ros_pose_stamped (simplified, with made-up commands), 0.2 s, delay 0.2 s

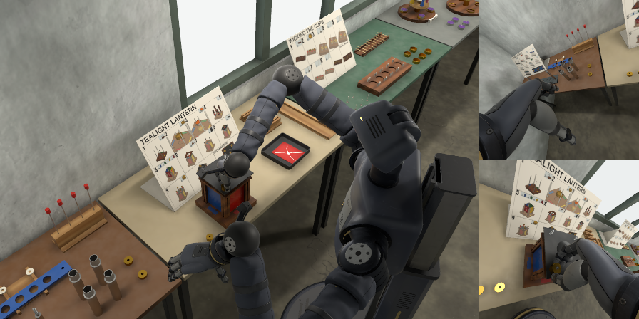R 508 -82 186, 0 0 -100, 50 -86 0, 16, tips 13 30 124, 24 62 125, 6 61 125, -10 43 56, -22 42 51. L 442 343 348, 0 0 -100, -100 0 0, 96, tips 15 12 123, 21 -106 124, 4 -106 125, -13 -107 122, -28 -104 102. Base. Camera 205 870 1287, 18 -69 -70, -97 -26 0
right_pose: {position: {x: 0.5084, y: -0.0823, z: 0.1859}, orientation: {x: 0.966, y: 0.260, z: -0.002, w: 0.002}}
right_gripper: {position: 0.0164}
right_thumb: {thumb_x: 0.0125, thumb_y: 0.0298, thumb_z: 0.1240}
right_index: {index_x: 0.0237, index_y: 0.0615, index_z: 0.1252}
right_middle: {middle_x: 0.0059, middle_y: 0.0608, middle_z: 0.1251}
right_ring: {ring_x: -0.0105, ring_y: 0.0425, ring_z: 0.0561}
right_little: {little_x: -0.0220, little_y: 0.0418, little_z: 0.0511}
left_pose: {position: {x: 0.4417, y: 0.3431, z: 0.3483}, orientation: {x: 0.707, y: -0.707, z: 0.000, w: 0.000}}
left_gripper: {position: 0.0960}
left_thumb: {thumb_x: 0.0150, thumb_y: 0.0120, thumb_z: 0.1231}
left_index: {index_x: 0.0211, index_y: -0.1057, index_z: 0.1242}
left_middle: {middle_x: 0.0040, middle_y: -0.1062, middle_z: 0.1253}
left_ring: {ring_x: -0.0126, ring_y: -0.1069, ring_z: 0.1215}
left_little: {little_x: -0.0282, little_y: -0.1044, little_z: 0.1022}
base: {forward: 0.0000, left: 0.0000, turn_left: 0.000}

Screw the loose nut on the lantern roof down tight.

right_pose: {position: {x: 0.5103, y: -0.0816, z: 0.1858}, orientation: {x: 0.986, y: 0.165, z: 0.001, w: 0.002}}
right_gripper: {position: 0.0015}
right_thumb: {thumb_x: 0.0208, thumb_y: 0.0429, thumb_z: 0.1203}
right_index: {index_x: 0.0224, index_y: 0.0556, index_z: 0.1234}
right_middle: {middle_x: 0.0057, middle_y: 0.0553, middle_z: 0.1229}
right_ring: {ring_x: -0.0107, ring_y: 0.0428, ring_z: 0.0558}
right_little: {little_x: -0.0216, little_y: 0.0418, little_z: 0.0510}
left_pose: {position: {x: 0.4423, y: 0.3433, z: 0.3479}, orientation: {x: 0.707, y: -0.707, z: 0.000, w: 0.001}}
